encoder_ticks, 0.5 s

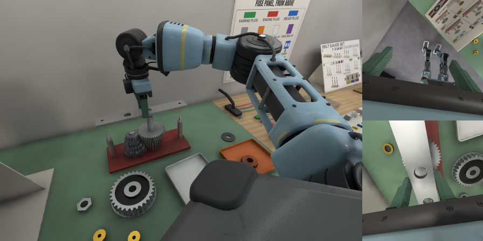R joints 137 55 -107 86 -78 93 -31, 543 -385 188, 1 -1 -100, -87 50 -1, 44. L joints 5 144 44 95 141 -94 37, 426 260 398, 0 0 -100, 0 -100 0, 110. Torso joints 428. Base. Head -54 36. Camera 155 -71 493, 48 -65 -58, -81 -59 0
3605,2671,830,3023,1161,3101,1696,44,2104,3688,2543,3126,3650,974,2472,110,428,0,0,2048,1437,2454

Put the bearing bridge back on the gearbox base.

3591,2674,828,3029,1153,3085,1699,34,2105,3688,2543,3126,3650,974,2473,110,428,0,0,2048,1438,2455
